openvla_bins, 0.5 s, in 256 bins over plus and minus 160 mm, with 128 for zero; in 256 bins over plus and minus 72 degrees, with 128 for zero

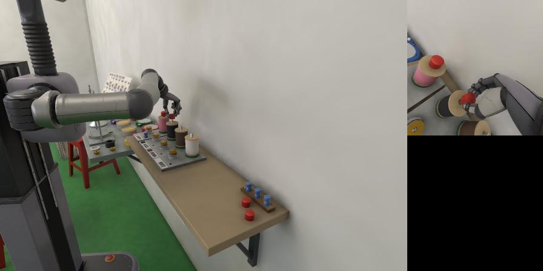R -143 -95 1114, 0 93 38, 80 -23 56, 19, tips 13 23 104, 21 54 106, 6 55 105, -9 37 46. Base. Camera 462, -1 -93 -38

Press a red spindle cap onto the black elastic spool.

128 135 130 131 128 128 12 128 128 128 128 128 128 128 128 128 128 128 128 128 128 128
